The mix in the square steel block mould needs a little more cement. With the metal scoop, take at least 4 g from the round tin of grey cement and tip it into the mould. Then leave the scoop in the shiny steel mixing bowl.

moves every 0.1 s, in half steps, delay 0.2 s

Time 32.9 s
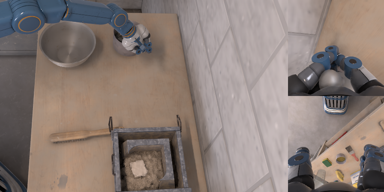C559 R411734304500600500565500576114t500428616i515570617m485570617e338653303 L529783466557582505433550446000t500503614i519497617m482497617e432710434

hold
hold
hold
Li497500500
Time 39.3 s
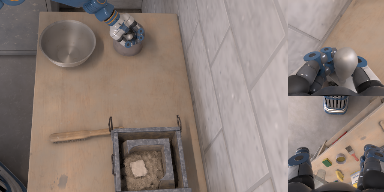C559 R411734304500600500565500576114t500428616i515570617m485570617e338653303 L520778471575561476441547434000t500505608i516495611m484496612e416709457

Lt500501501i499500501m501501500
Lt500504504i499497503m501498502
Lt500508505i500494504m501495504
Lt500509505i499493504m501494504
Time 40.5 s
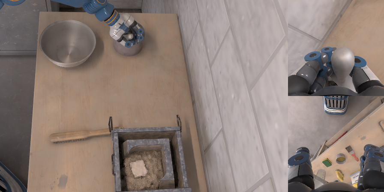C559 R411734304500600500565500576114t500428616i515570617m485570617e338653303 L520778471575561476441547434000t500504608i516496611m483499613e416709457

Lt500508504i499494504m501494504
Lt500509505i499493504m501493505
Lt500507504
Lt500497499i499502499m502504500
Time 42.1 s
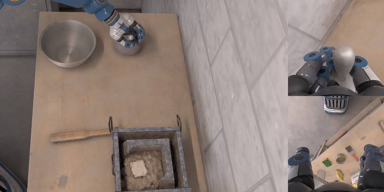C559 R411734304500600500565500576114t500428616i515570617m485570617e338653303 L520778471575561476441547434000t500509612i516492614m484496618e416709457

Lt500492494i499507496m501509494
Lt500491493i499507495m501510493
Lt500490491i499508494m501512491
Lt500493494i499505496m501508494
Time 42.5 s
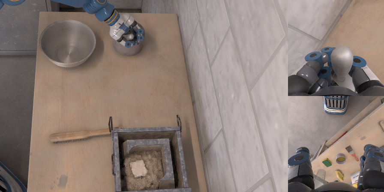C559 R411734304500600500565500576114t500428616i515570617m485570617e338653303 L520778471575561476441547434000t500506611i516495613m483499616e416709457

Lt500495498i499505502m502505497
Lt500500501i500502504m502500500
Lt500504503i500498505m502496502
Lt500505504i499496504m502495503
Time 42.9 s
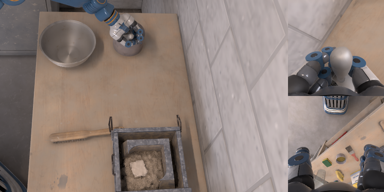C559 R411734304500600500565500576114t500428616i515570617m485570617e338653303 L520778471575561476441547434000t500505610i516496614m482500615e416709457

Lt500502502i499499502m502497502
Lt500493496i499508496m502505497
Lt500485488i499518489m502514490
Lt500484487i499518488m502515489
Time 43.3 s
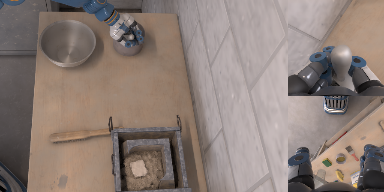C559 R411734304500600500565500576114t500428616i515570617m485570617e338653303 L520778471575561476441547434000t500508613i516493619m483498617e416709457

Lt500484488i499516488m502515488
Lt500489493i498511492m503510492
Lt500494497i497504497m503504497
Lt500498501i496499501m503500500
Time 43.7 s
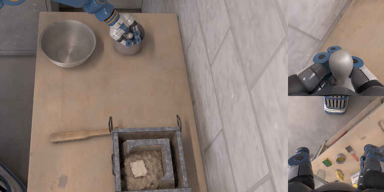C559 R411734304500600500565500576114t500428616i515570617m485570617e338653303 L520778471575561476441547434000t500500609i519504613m481505612e416709457

Lt500499500
Lt500498500
Li496502498
hold
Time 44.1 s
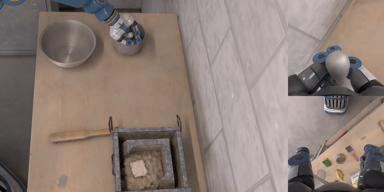C559 R411734304500600500565500576114t500428616i515570617m485570617e338653303 L520778471575561476441547434000t500500611i519502614m481503613e416709457

Lt500497498i496503498m504503498
hold
hold
hold
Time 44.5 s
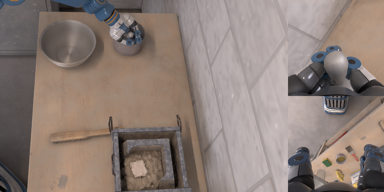C559 R411734304500600500565500576114t500428616i515570617m485570617e338653303 L520778471575561476441547434000t500499611i519502614m481503614e416709457

hold
hold
hold
hold
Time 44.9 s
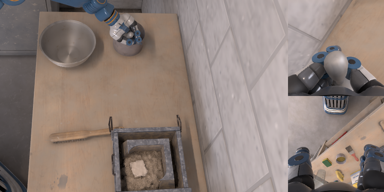C559 R411734304500600500565500576114t500428616i515570617m485570617e338653303 L520778471575561476441547434000t500499611i519502614m481503614e416709457

hold
hold
hold
hold
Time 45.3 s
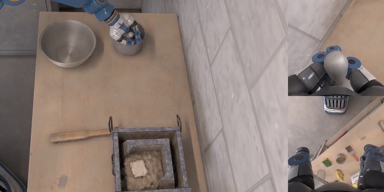C559 R411734304500600500565500576114t500428616i515570617m485570617e338653303 L520778471575561476441547434000t500499611i519502614m481503614e416709457

hold
hold
hold
hold
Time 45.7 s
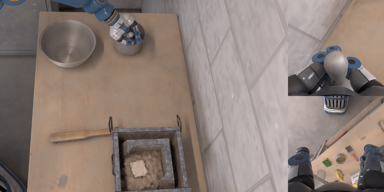C559 R411734304500600500565500576114t500428616i515570617m485570617e338653303 L520778471575561476441547434000t500499611i519502614m481503614e416709457

hold
hold
hold
hold
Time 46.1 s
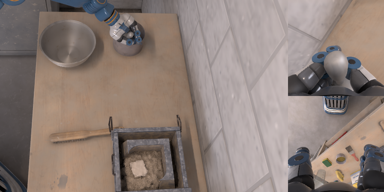C559 R411734304500600500565500576114t500428616i515570617m485570617e338653303 L520778471575561476441547434000t500499611i519502614m481503614e416709457

hold
hold
hold
hold
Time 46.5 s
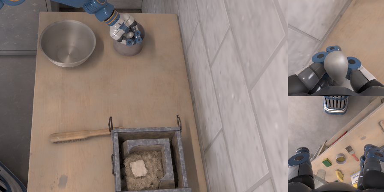C559 R411734304500600500565500576114t500428616i515570617m485570617e338653303 L520778471575561476441547434000t500499611i519502614m481503614e416709457

hold
hold
hold
hold
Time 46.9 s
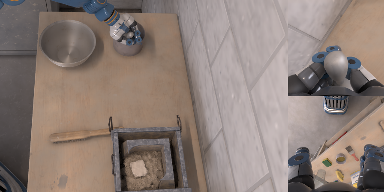C559 R411734304500600500565500576114t500428616i515570617m485570617e338653303 L520778471575561476441547434000t500499611i519502614m481503614e416709457

hold
hold
hold
hold
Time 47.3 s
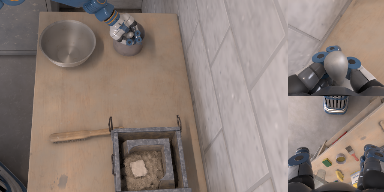C559 R411734304500600500565500576114t500428616i515570617m485570617e338653303 L520778471575561476441547434000t500499611i519502614m481503614e416709457

hold
hold
hold
hold
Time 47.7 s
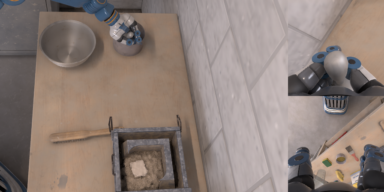C559 R411734304500600500565500576114t500428616i515570617m485570617e338653303 L520778471575561476441547434000t500499611i519502614m481503614e416709457

hold
hold
hold
hold
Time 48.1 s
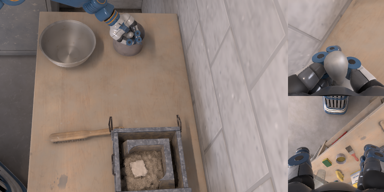C559 R411734304500600500565500576114t500428616i515570617m485570617e338653303 L520778471575561476441547434000t500499611i519502614m481503614e416709457

hold
hold
hold
hold
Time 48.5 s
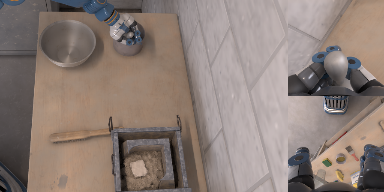C559 R411734304500600500565500576114t500428616i515570617m485570617e338653303 L520778471575561476441547434000t500499611i519502614m481503614e416709457

hold
hold
hold
hold
